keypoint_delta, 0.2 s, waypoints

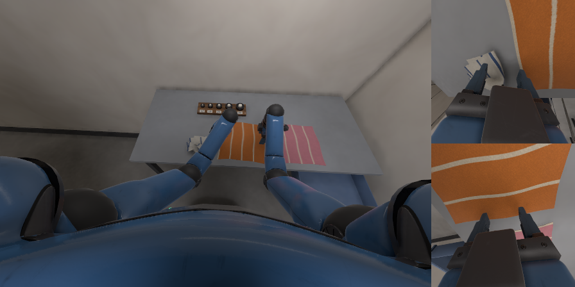R 278 736 463, 0 100 0, 12 0 99, 66. L 2 723 454, -28 95 10, 77 28 -58, 66. Base. Camera 1586, 0 87 50, 100 0 0

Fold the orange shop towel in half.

R500500500 L506501507504497486531510519 B500500500
